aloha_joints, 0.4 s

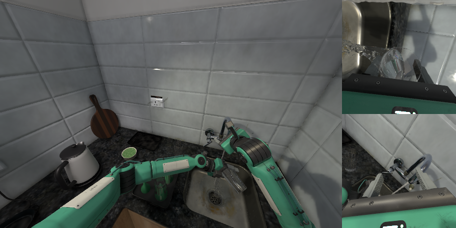R joints 32 27 -22 128 14 -82 -13, 640 -201 325, 91 13 -39, 37 -71 61, 78. L joints 59 2 -83 69 110 -27 29, 587 -276 102, 3 -93 -38, -7 -38 92, 71. Torso joints 737. Base. Camera 147 9 696, 87 10 -47, 12 -99 0
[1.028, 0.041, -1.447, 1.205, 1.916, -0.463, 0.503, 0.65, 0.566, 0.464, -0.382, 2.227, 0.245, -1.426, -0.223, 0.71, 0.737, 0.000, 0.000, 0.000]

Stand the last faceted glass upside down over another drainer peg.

[0.987, 0.060, -1.282, 1.226, 2.142, -0.586, 0.549, 0.46, 0.341, 0.478, -0.029, 2.333, 0.647, -1.429, -0.052, 0.93, 0.738, 0.000, 0.000, 0.000]
